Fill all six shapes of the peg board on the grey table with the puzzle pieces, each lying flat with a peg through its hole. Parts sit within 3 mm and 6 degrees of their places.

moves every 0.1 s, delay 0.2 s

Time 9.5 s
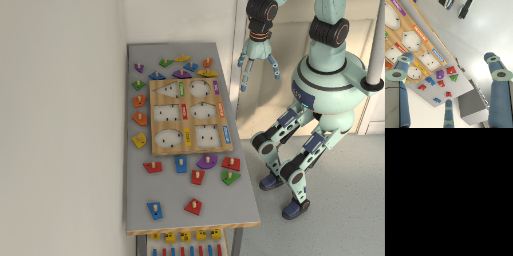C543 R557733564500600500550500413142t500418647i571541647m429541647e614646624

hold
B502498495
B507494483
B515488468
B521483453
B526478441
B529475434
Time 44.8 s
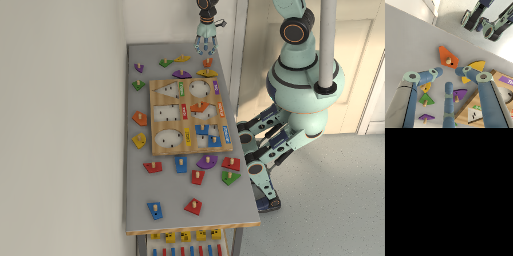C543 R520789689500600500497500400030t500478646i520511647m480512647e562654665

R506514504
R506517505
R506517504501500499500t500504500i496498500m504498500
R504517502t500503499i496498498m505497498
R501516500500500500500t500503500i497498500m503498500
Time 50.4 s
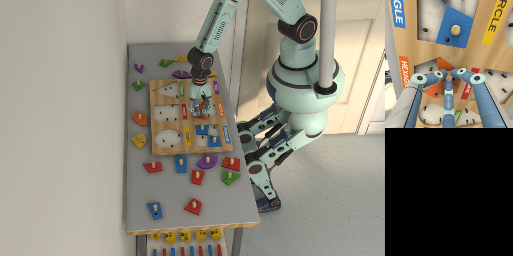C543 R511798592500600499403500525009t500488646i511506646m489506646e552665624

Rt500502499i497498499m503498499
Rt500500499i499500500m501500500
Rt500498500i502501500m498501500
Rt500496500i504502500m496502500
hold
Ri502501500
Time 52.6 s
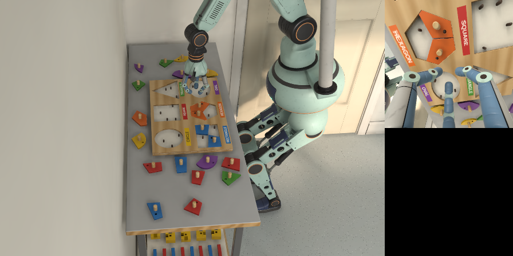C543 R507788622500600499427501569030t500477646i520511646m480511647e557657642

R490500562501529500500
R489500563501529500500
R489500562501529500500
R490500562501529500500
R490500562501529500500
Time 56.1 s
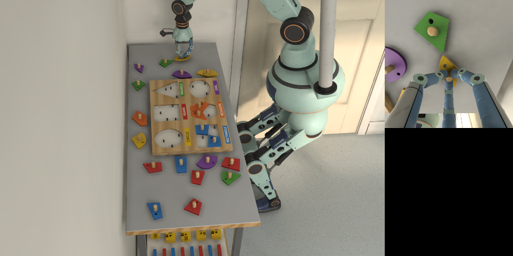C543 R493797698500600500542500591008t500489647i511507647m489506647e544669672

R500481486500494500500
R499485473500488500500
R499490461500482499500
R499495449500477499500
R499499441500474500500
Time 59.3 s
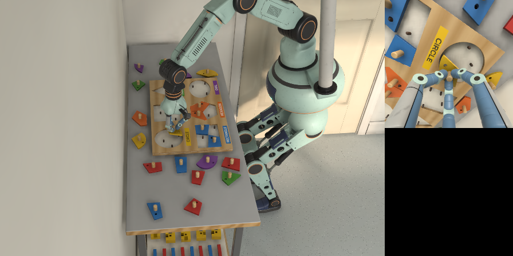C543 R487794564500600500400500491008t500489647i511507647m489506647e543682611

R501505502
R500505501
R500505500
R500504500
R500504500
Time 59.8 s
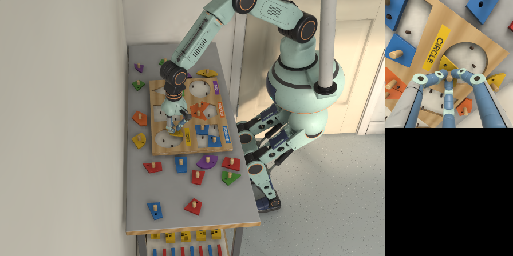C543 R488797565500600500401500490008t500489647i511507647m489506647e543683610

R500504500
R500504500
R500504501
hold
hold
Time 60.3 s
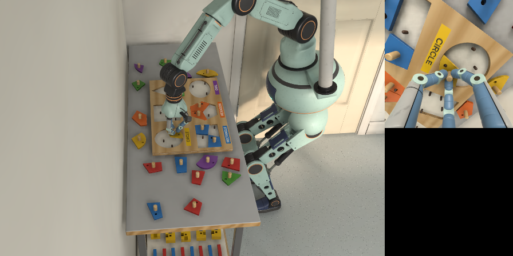C543 R488799565500600500401500490008t500489647i511507647m490506647e542684610

Rt500503498i495497497m505497497
Rt500501499i498499499m502499499
Rt500499500i501501500m499501500
Rt500497500i503502500m497502500
Rt500495500i504502500m496502500
Rt500495500i504502500m496502500
Ri501501500
hold
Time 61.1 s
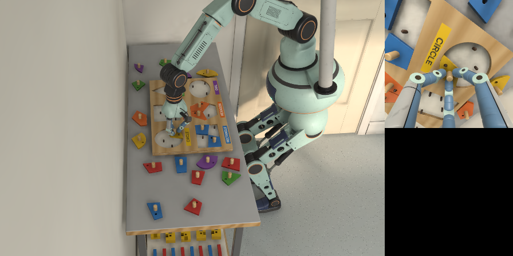C543 R488799565500600500401500490018t500483647i516509647m486508647e542684610

R500499500
R500495500
R500490500t500495500i504502500m496502500
R501483500
R500479501501500500500
R497481505m498501500
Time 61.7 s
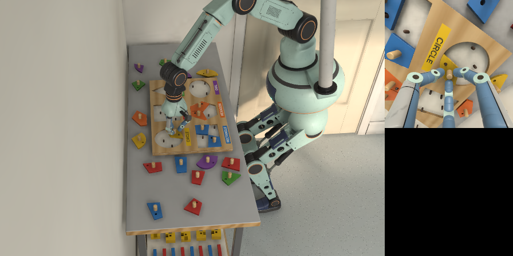C543 R488795565500600500401500490024t500479647i517510647m483510647e543682611

R494487512
R487494523500500501500
R481498535
R476500545500499501500
R471500552500499502500
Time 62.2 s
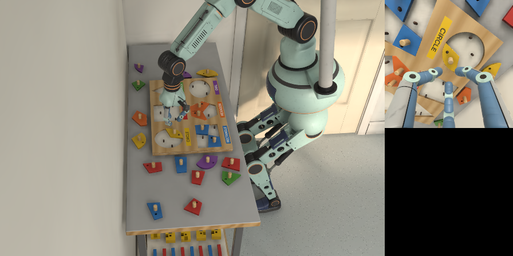C543 R484788573499600500401499490029t500477647i519511647m480511647e543678617

R470500555500499502500
R471500555500499502500
R471500555500500502500
R470500555500500502500
R470500555501499502500
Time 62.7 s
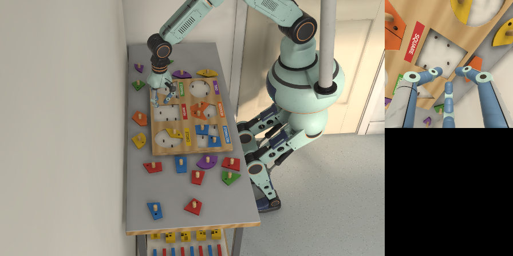C543 R469788602496600499401496488030t500477647i520511647m480511647e538677631

R471500554501499503500
R471500555
R471500554500500502500
R474500548500499502500
R478500541
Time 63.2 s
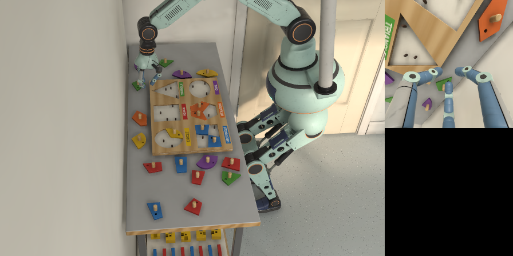C543 R453788632493600499401493487030t500477647i520511647m480511647e532682644

R486500527501500502500
R491500516
R496500508
hold
hold
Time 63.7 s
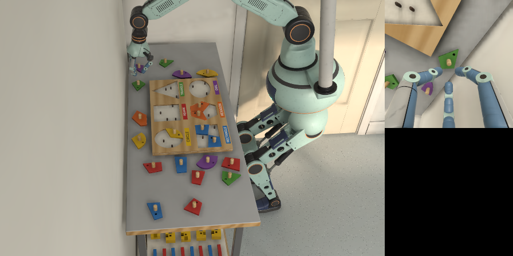C543 R445788649490600499401490487030t500477647i520511647m480511647e529686651

hold
R501507496
R502515493499500500500
R502519493
R501519494t500504500i497498500m504498500
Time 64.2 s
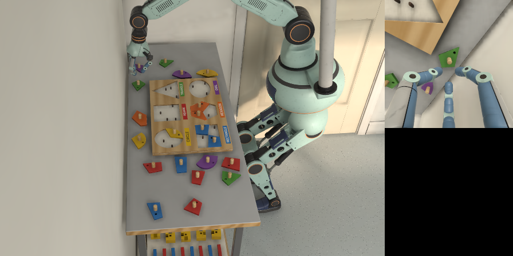C543 R445790648490599499401490487030t500477647i520511647m480511647e528687650

R500518496t500504499i496497498m505498498
R499516498t500503500i497498500m503498500
R499512500t500503499i496498499m503498499
R500507500t500504501i498499501m502498501
R500503500t500504500i497498500m503498500
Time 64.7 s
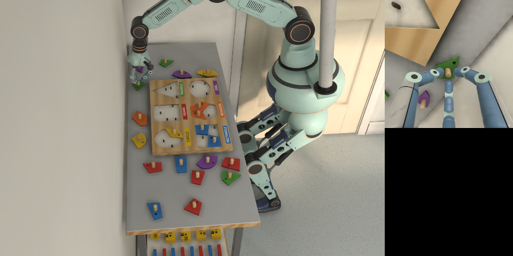C543 R445800646490599499401490487022t500481646i516509646m484509646e526692649

Rt500504501i497498501m503498501
Rt500505500i496498500m504498500
Rt500505500i496498500m504498500
Rt500506500i495498500m505497500
Rt500503498i497498498m504498498
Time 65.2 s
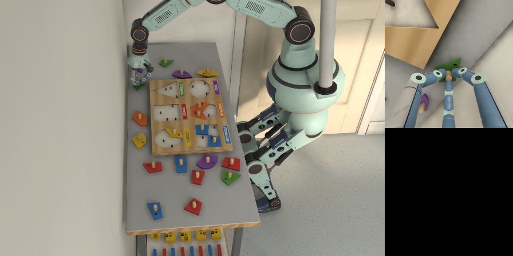C543 R445801646490599499401490487011t500487647i512507647m488507647e525692649

Rt500505496i493496495m508495495
hold
R500496500m507496496
R500490500
R500484500
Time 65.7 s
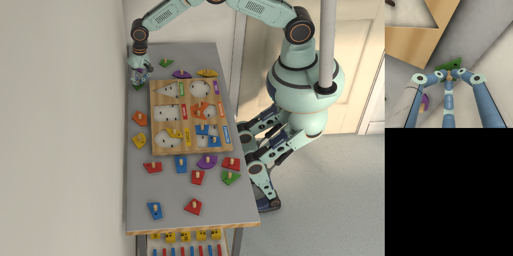C543 R445801646490599499401490487009t500488646i511506646m489506647e525692649

R501480500
R505478498500498500500
R510479495500495500500
R520486490500490499500
R529491486500486499500
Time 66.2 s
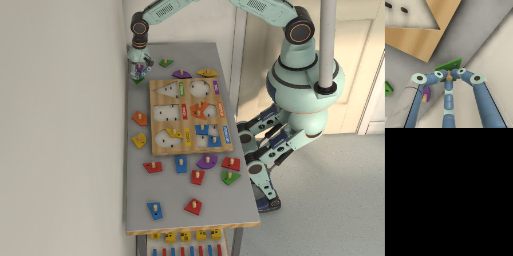C543 R447791645489599499402489485009t500488646i511506646m489506647e530685649

R538495482501482499500
R545499480501479499500
R546500478500478498500
R546500478500478498500
R540502481500481498500
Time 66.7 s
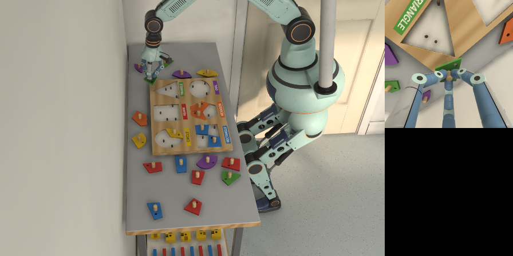C543 R466788636491600497411490454009t500488646i511506646m489506647e541670645

R534504484500484498500
R523509489500489499500
R514512493500493499500
R506512497
R502509500
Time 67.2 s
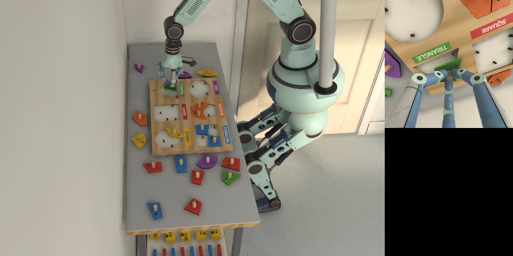C543 R484791627494600495429492430009t500488646i511506646m489506647e546665642

R500505500
hold
hold
hold
R500501502500501501500
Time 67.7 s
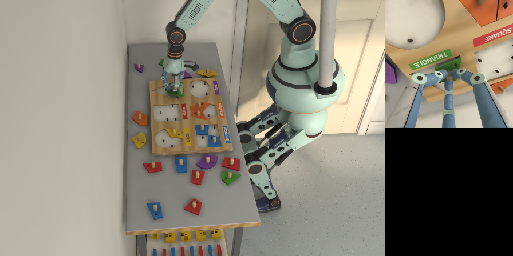C543 R485794626495600495429493430009t500488646i511506646m489506647e545667642

R500503503500502502500
R501504502500502501500
R501505500t500505498i494497497m507495495
R500505500
R500505500
R500504500
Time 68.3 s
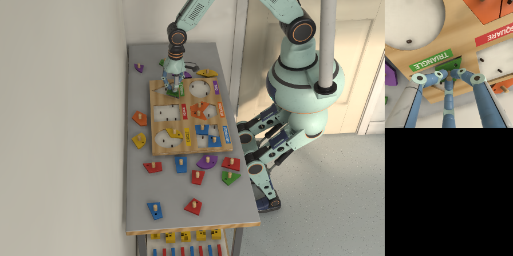C543 R485796627493600495428492431009t500488646i511506646m489506646e544667642

R500504500
R500504499
R500503499
hold
R501501500
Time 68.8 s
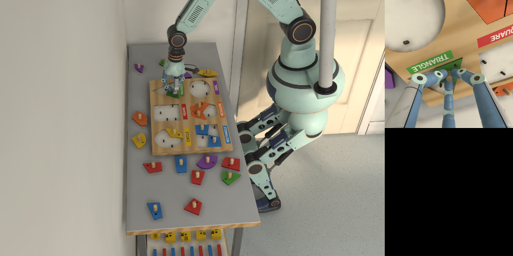C543 R485798627493600495428492431009t500488646i511506646m489506646e543668641

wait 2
Rt500504498i496497498m505497497
Rt500501499i498499499m502499499
Rt500499500i501501500m499500500
Rt500497500i503502500m497501500
Rt500496500i503502500m497502500
hold
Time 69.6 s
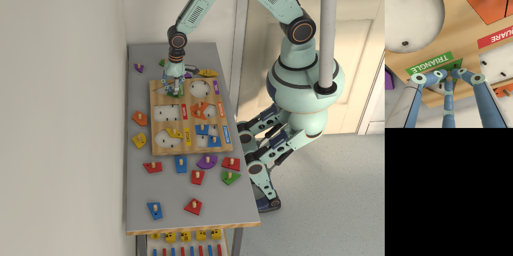C543 R485798627493600495428492431012t500486646i512507646m487507646e543668641

Rt500497500
Ri501501500
R500499500
R500495500
R500490500t500495500i505503500m495503500
R500484500
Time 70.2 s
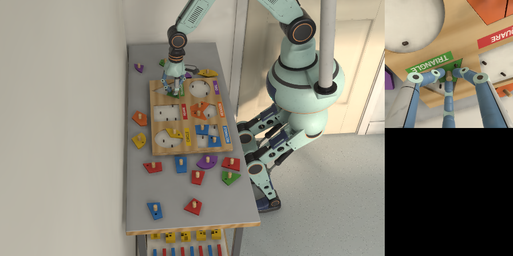C543 R485797627493600495428492431019t500482646i515509646m485508646e544668641

R499480501
R497482504500496500500
R493487508500491501500
R486494516500484502500
R480498523501476503500
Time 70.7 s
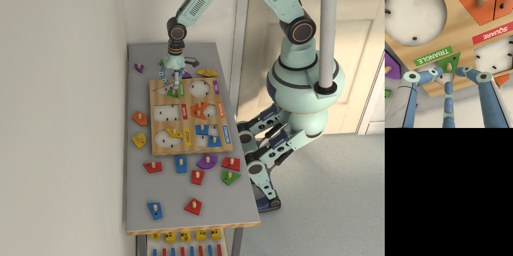C543 R484789629493600494432491427029t500477646i520511646m480511646e548664643

R474500531502469504500
R470500535503464505500
R468500537504462505500
R469500537505462505500
R469500537506462505500
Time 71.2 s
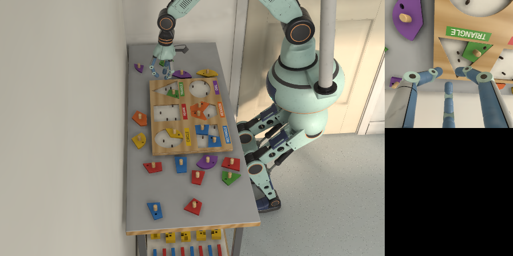C543 R469788646490599493486491401029t500477646i520511646m480511646e542669650

R468500538506461505500
R469500537507462505500
R470500536508463505500
R472500532508467504500
R477501527507473503500
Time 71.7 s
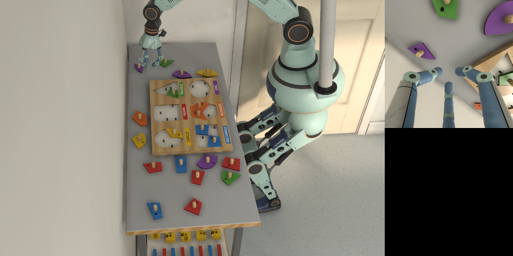C543 R453788666486599496554504416029t500477646i520511646m480511646e534678659

R484501519505481503500
R491500511503488502500
R496499505502494501500
hold
hold
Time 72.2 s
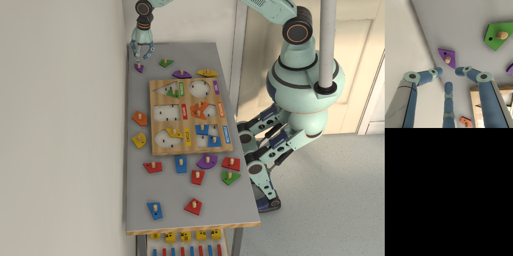C543 R445788676484599499578512439029t500477646i520511646m480511646e530684663

hold
R499508503
R497515507499500501500
R497518508
R498517507t500504500i497498500m504498500
R498518503t500502499i497498499m503498499
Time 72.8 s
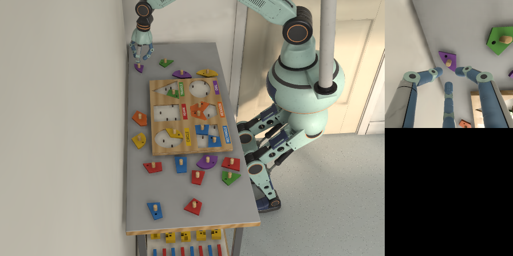C543 R444792678483598498578512439029t500477646i520511646m480511646e529687664

R497516501t500503500i497498500m503499500
R497512500t500502499i497499499m503499499
R498507499t500503501i498499501m503499501
R500504499t500503501i497498501m503498501
Rt500503501m503498501
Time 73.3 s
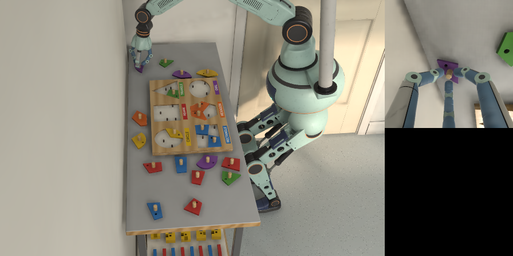C543 R443801679483598498578512439020t500482646i516509646m485509646e526692665

Rt500505500i496497500m504497500
Rt500505500i495497500m505497500
Rt500505500i495497500m505497500
Rt500501499i499499499m501499499
Rt500504498i495497497m505497497
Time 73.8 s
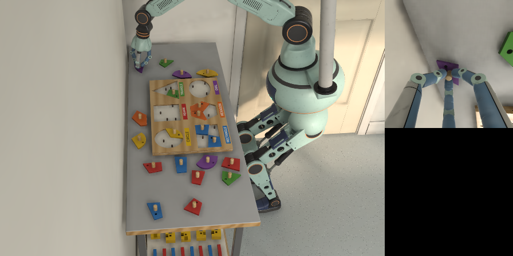C543 R443801679483598498578512439010t500487647i512507648m489506648e526692665

R500500500t500506497i492496495m508496495
R500496500t500506497
R500490500
R500484500t500503498i495497497m505497497
R501479500
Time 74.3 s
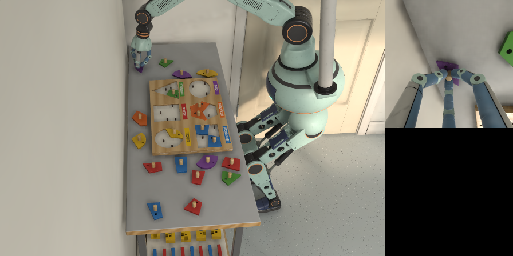C543 R443800679483598498578513439009t500488646i511507647m490506647e527691665

R505478497
R511481493500502500500m505498498
R520486486500505499500
R530490479500506499500
R540495473500508499500
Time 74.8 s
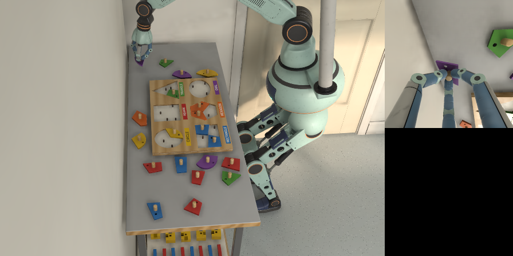C543 R447789677482598498577513437009t500487646i511506646m489506646e532682663

R547498469499510499500t500504498m506497497
R549500467499510498500i494496497
R548501468500510498500t500505498
R549501467500510498500i493496496m507496496
R549500467500510498500
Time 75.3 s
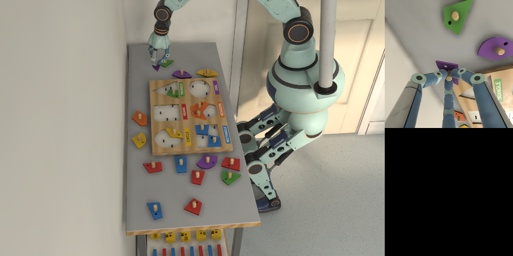C543 R470788660484599501565511425009t500488646i512506646m490506646e545665654

R548500467500510498500
R547500468499510498500
R542502472499509498500
R535504477500507498500
R524509484500505498500
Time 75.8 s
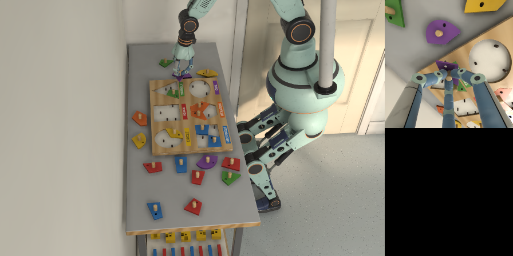C543 R496788642486599503550510414009t500488646i511506646m490506646e558656646

R515513490t500504498i494497497m505497497
R507512495499501499500t500504499i495497498m505498498
R502509498t500503499
R500505500
hold
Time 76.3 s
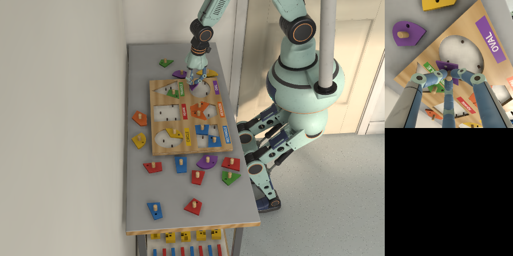C543 R505793635488599504544509411009t500488646i512506647m490506646e557657643

hold
R500501500500501499500
R499503500500502498500
R499504500500501498500
R500504500
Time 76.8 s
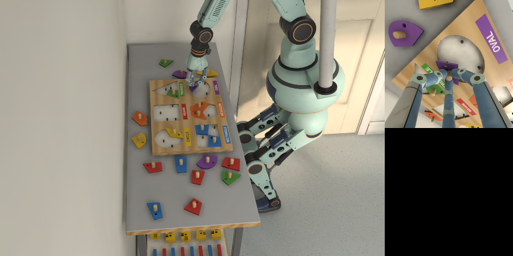C543 R505794636489599504543508410009t500488647i512506647m490506647e556657643

R500504500
R500504500
R500504500
R500504500
R500504500
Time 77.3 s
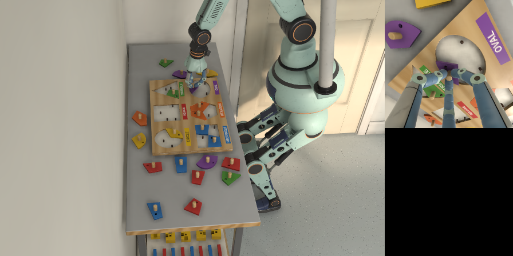C543 R505796636490599504543508410009t500488647i512506647m490506647e554659643

R499504500
hold
hold
Rt500504498i493496496m505497497
hold
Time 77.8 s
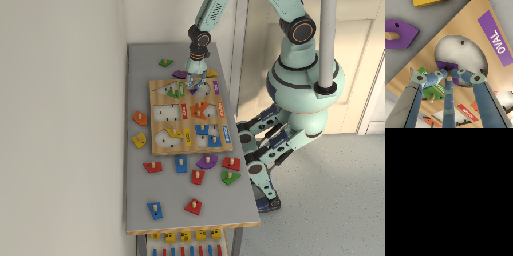C543 R505798636491599504543508410009t500488646i512506647m490506647e553660643

Rt500503499i495497498m504497498
Rt500501500i498499500m501499500
Rt500499500i501501500m499501500
Rt500497500i503502500m497502500
Rt500495500i504502500m496502500
Rt500496500
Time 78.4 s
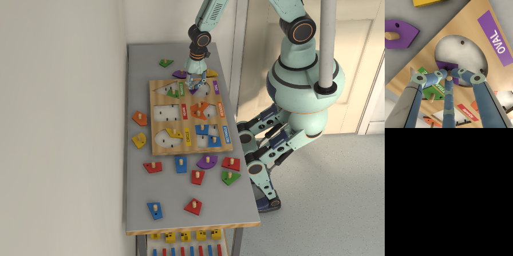C543 R505798636491599504543508410011t500487647i513507647m489507647e553660643

Ri501501500m497501500
hold
Rm499501500
R500495500
R500490500t500495500i504502500m496503500
R501484500
